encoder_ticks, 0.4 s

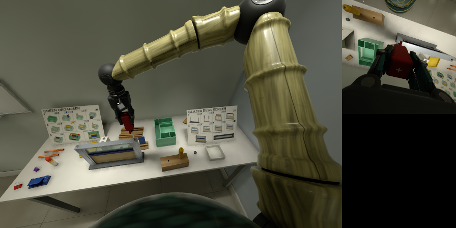R joints 126 11 67 108 122 68 -97, 583 154 418, 0 0 -100, 0 100 0, 42. Torso joints 719. Base. Camera 132 -12 825, 74 -10 -66, -14 -99 0
3487,2176,2809,3276,3433,2818,942,42,719,0,0,2048

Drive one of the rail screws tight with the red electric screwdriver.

3483,2175,2806,3276,3430,2814,943,32,719,0,0,2048
